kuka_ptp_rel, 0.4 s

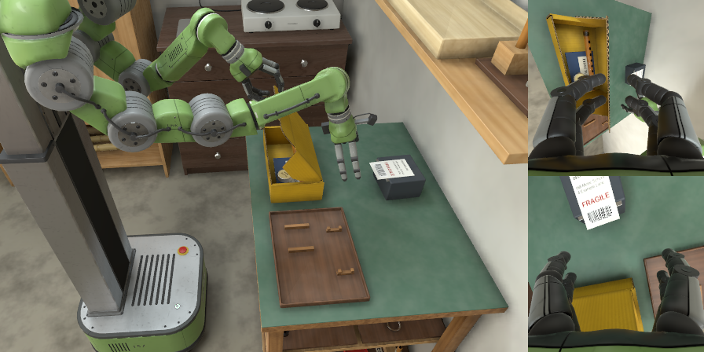R joints -14 36 31 37 145 103 -97, 721 -55 152, 33 2 -94, -19 -98 -9, 126, tips 18 -73 147, 18 73 147, -18 74 147, -18 -73 147. L joints -22 -36 79 92 125 118 -24, 510 95 284, 65 1 -76, 76 1 65, 30, tips 18 23 146, 18 -23 146, -18 -23 146, -18 23 146. Torso joints 674. Base. Camera 422 -909 894, 4 73 -68, 100 -6 0

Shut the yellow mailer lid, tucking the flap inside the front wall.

R: PTP_REL {A1 -4.94, A2 7.17, A3 -8.92, A4 -5.35, A5 4.94, A6 -10.48, A7 -0.76}
L: PTP_REL {A1 -0.08, A2 0.06, A3 -0.01, A4 -0.06, A5 -0.07, A6 0.01, A7 0.03}
L: GRIP(29.3)
